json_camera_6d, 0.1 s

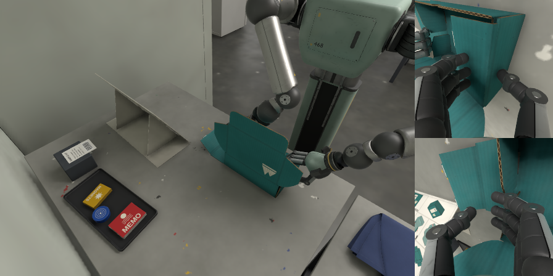R 101 2 975, -44 38 81, 60 80 -6, 22, tips 0 -21 145, 23 20 147, 0 19 146, -23 18 146. L 302 122 864, -58 30 76, 56 82 11, 40, tips 0 30 145, 23 -31 147, 0 -28 147, -23 -28 146. Base. Camera 1583, -3 -70 -71
{"right": {"position": [0.101, 0.002, 0.975], "rotation": [0.674, -0.459, 0.580, 0.596, 0.801, -0.058], "gripper": 0.022, "thumb": [0.000, -0.021, 0.145], "index": [0.023, 0.020, 0.147], "middle": [0.000, 0.019, 0.146], "ring": [-0.023, 0.018, 0.146]}, "left": {"position": [0.302, 0.122, 0.864], "rotation": [0.595, -0.486, 0.641, 0.559, 0.823, 0.105], "gripper": 0.040, "thumb": [0.000, 0.030, 0.145], "index": [0.023, -0.031, 0.147], "middle": [0.000, -0.028, 0.147], "ring": [-0.023, -0.028, 0.146]}, "base": [0.000, 0.000, 0.000]}

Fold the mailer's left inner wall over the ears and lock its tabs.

{"right": {"position": [0.103, 0.005, 0.983], "rotation": [0.669, -0.472, 0.574, 0.599, 0.800, -0.041], "gripper": 0.022, "thumb": [0.000, -0.021, 0.145], "index": [0.023, 0.027, 0.148], "middle": [0.000, 0.018, 0.146], "ring": [-0.023, 0.030, 0.149]}, "left": {"position": [0.302, 0.123, 0.866], "rotation": [0.587, -0.475, 0.656, 0.577, 0.813, 0.072], "gripper": 0.037, "thumb": [0.000, 0.030, 0.145], "index": [0.023, -0.029, 0.146], "middle": [0.000, -0.024, 0.147], "ring": [-0.023, -0.025, 0.146]}, "base": [0.000, 0.000, 0.000]}
